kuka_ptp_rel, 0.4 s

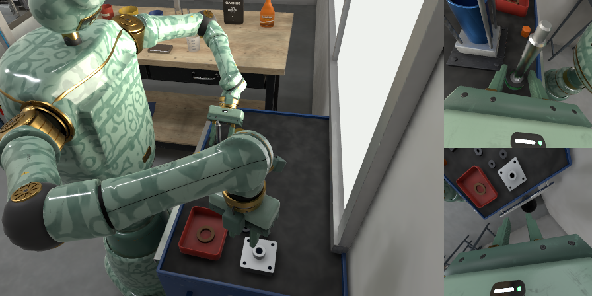R joints 119 47 -107 81 -112 115 102, 518 -324 242, 0 0 -100, 95 -32 0, 32. L joints 75 57 -99 116 127 -41 128, 362 96 47, -7 -78 -62, -100 8 1, 44. Torso joints 414. Base. Camera 575 -636 795, -19 68 -71, 97 22 -5

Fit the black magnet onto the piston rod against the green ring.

R: PTP_REL {A1 -0.03, A2 -0.06, A3 -0.01, A4 -0.11, A5 0.01, A6 -0.01, A7 -0.05}
L: PTP_REL {A1 -1.33, A2 -0.50, A3 0.04, A4 -1.13, A5 -0.04, A6 0.45, A7 -1.49}
L: GRIP(34.6)
